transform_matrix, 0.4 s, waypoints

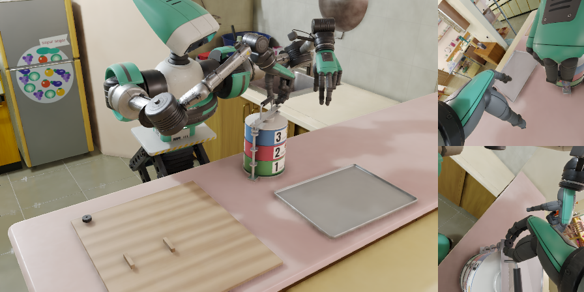R 357 195 213, 6 -1 -100, -4 100 -1, 18, tips 15 29 125, 23 61 125, 7 62 125, -10 43 56, -22 41 51. L 427 313 228, 0 1 -100, -87 50 1, 96, tips 15 12 123, 23 -102 125, 6 -106 125, -10 -40 66, -21 -39 59. Base. Camera 1362 -645 701, -76 47 -45, 53 85 -1
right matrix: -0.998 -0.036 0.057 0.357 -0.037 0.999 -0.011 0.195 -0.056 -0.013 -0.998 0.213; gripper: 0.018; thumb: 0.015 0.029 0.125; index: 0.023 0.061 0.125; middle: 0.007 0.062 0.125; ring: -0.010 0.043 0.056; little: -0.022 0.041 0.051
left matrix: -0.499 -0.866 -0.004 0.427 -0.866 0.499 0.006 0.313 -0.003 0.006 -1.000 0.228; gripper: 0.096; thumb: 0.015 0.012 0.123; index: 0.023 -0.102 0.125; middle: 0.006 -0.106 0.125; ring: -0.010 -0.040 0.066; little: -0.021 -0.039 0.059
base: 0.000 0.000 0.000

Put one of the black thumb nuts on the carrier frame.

right matrix: -0.998 -0.027 0.063 0.356 -0.027 1.000 -0.005 0.195 -0.063 -0.006 -0.998 0.205; gripper: 0.002; thumb: 0.015 0.040 0.122; index: 0.023 0.058 0.124; middle: 0.006 0.056 0.123; little: -0.021 0.041 0.051
left matrix: -0.499 -0.867 -0.006 0.427 -0.867 0.499 0.003 0.313 0.000 0.007 -1.000 0.228; index: 0.024 -0.105 0.124
base: 0.000 0.000 -0.001
